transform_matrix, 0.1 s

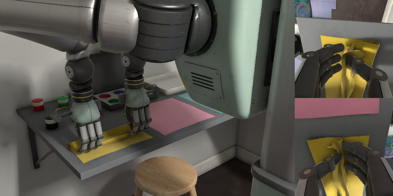R 404 54 26, 0 0 -100, -100 1 0, 7, tips 0 -14 143, 23 7 145, 0 11 146, -23 8 145. L 403 233 26, 0 0 -100, 100 -1 0, 7, tips 0 12 143, 23 -8 145, 0 -13 146, -23 -10 145. Base. Camera -349 582 479, 74 -57 -35, -61 -79 -1
right matrix: -0.011 -1.000 0.000 0.404 -1.000 0.011 0.001 0.054 -0.001 0.000 -1.000 0.026; gripper: 0.007; thumb: 0.000 -0.014 0.143; index: 0.023 0.007 0.145; middle: 0.000 0.011 0.146; ring: -0.023 0.008 0.145
left matrix: 0.012 1.000 0.000 0.403 1.000 -0.012 -0.005 0.233 -0.005 0.000 -1.000 0.026; gripper: 0.007; thumb: 0.000 0.012 0.143; index: 0.023 -0.008 0.145; middle: 0.000 -0.013 0.146; ring: -0.023 -0.010 0.145
base: 0.000 0.000 0.000

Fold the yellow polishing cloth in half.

right matrix: -0.013 -1.000 0.000 0.399 -1.000 0.013 0.002 0.054 -0.002 0.000 -1.000 0.026; gripper: 0.021; thumb: 0.000 -0.020 0.145; index: 0.023 0.018 0.147; middle: 0.000 0.019 0.147; ring: -0.023 0.019 0.147
left matrix: 0.012 1.000 0.000 0.398 1.000 -0.012 -0.005 0.232 -0.005 0.000 -1.000 0.027; gripper: 0.022; thumb: 0.000 0.021 0.145; index: 0.023 -0.018 0.147; middle: 0.000 -0.018 0.146; ring: -0.023 -0.019 0.147
